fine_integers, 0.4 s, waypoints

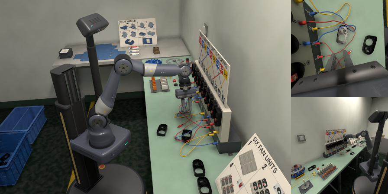R 497 287 140, 20 -19 -96, -71 -70 -1, 26. Base. Camera 1049 -874 956, -51 70 -49, 83 56 -6
49736,28686,14031,27834,-11626,3887,2634,0,0,0

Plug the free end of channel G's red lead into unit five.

46805,28970,12954,24041,-17392,3187,2634,9,5,2
